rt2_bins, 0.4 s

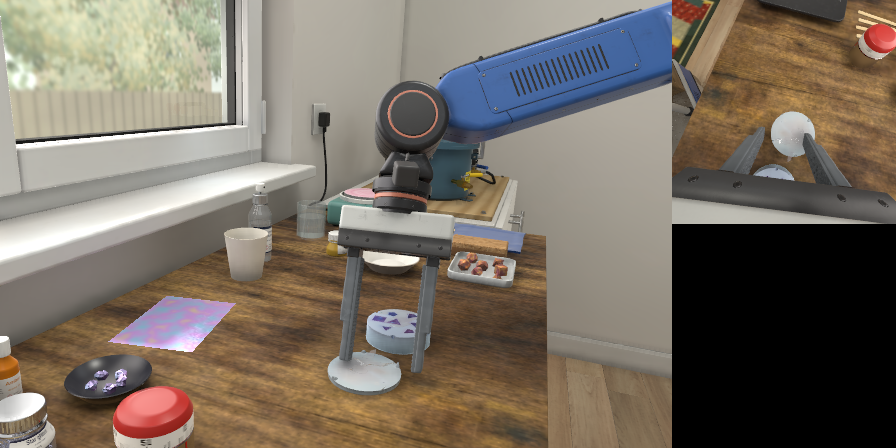R 414 620 22, -30 23 -93, 62 79 0, 70. Camera -45 887 314, 88 -39 -26, -40 -92 4

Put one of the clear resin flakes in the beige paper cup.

0 128 129 128 128 128 128 123
